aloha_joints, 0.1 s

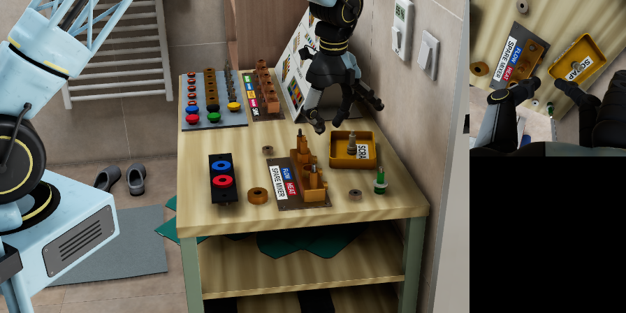R joints 26 39 11 94 -3 44 6, 755 -203 125, 7 8 -99, 93 -38 4, 26, tips 0 -26 176, 30 122 159, 0 23 178, -30 125 157. Torso joints 485. Camera -374 -780 724, 70 53 -47, 58 -82 -6
[0.458, 0.689, 0.194, 1.648, -0.044, 0.771, 0.105, 0.17, 0.000, -0.026, 0.176, 0.030, 0.122, 0.159, 0.000, 0.023, 0.178, -0.030, 0.125, 0.157, 0.485]

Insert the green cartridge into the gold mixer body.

[0.461, 0.618, 0.127, 1.783, 0.102, 0.657, 0.383, 0.17, 0.000, -0.025, 0.176, 0.030, 0.126, 0.156, 0.000, 0.023, 0.178, -0.030, 0.124, 0.158, 0.485]
